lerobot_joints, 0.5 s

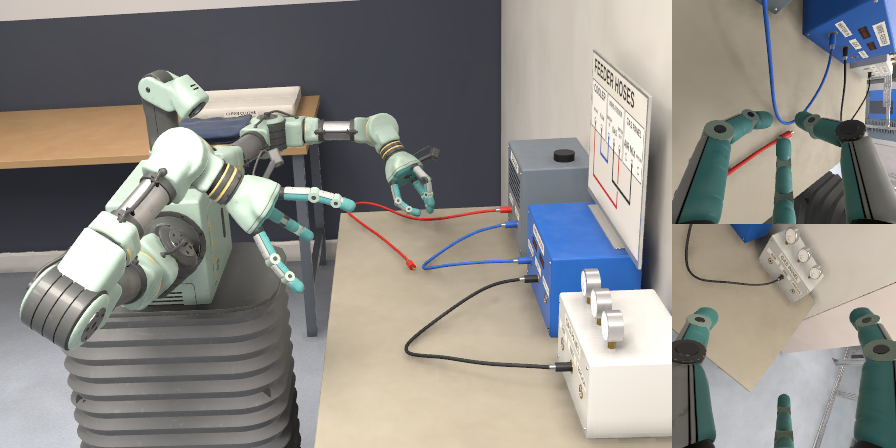R joints 39 104 19 139 -103 97 -88, 325 -350 350, 78 7 -62, 27 -93 23, 142, tips 0 -82 147, 71 41 147, -71 41 147. L joints 91 79 -91 85 -68 70 -74, 523 420 112, 43 -63 -65, 47 -46 75, 28, tips 0 22 147, 19 -11 146, -19 -11 146. Torso joints 295. Base. Camera 443 -1643 880, -6 93 -36, 100 4 -6
{"right_j1.pos": 39.5, "right_j2.pos": 103.6, "right_j3.pos": 18.9, "right_j4.pos": 139.4, "right_j5.pos": -103.2, "right_j6.pos": 97.1, "right_j7.pos": -87.9, "right_grip.pos": 100, "right_thumb_x.pos": 0.0, "right_thumb_y.pos": -81.8, "right_thumb_z.pos": 146.7, "right_index_x.pos": 70.7, "right_index_y.pos": 40.8, "right_index_z.pos": 146.7, "right_middle_x.pos": -70.7, "right_middle_y.pos": 40.8, "right_middle_z.pos": 146.7, "left_j1.pos": 90.7, "left_j2.pos": 78.9, "left_j3.pos": -91.2, "left_j4.pos": 85.3, "left_j5.pos": -67.6, "left_j6.pos": 70.3, "left_j7.pos": -73.5, "left_grip.pos": 20, "left_thumb_x.pos": 0.0, "left_thumb_y.pos": 22.0, "left_thumb_z.pos": 146.8, "left_index_x.pos": 19.3, "left_index_y.pos": -11.3, "left_index_z.pos": 146.4, "left_middle_x.pos": -18.9, "left_middle_y.pos": -11.4, "left_middle_z.pos": 146.4, "t1.pos": 294.9, "forward.pos": 0.0, "left.pos": 0.0, "turn_left.pos": 0.0}

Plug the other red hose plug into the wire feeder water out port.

{"right_j1.pos": 39.5, "right_j2.pos": 103.6, "right_j3.pos": 18.9, "right_j4.pos": 139.4, "right_j5.pos": -103.2, "right_j6.pos": 97.0, "right_j7.pos": -87.9, "right_grip.pos": 100, "right_thumb_x.pos": 0.0, "right_thumb_y.pos": -81.8, "right_thumb_z.pos": 146.7, "right_index_x.pos": 70.7, "right_index_y.pos": 40.8, "right_index_z.pos": 146.8, "right_middle_x.pos": -70.7, "right_middle_y.pos": 40.8, "right_middle_z.pos": 146.8, "left_j1.pos": 88.6, "left_j2.pos": 79.1, "left_j3.pos": -91.9, "left_j4.pos": 90.8, "left_j5.pos": -70.6, "left_j6.pos": 79.8, "left_j7.pos": -93.3, "left_grip.pos": 20, "left_thumb_x.pos": 0.0, "left_thumb_y.pos": 22.8, "left_thumb_z.pos": 146.8, "left_index_x.pos": 19.0, "left_index_y.pos": -11.2, "left_index_z.pos": 146.2, "left_middle_x.pos": -18.9, "left_middle_y.pos": -11.3, "left_middle_z.pos": 146.3, "t1.pos": 294.9, "forward.pos": 0.1, "left.pos": 0.0, "turn_left.pos": 0.0}
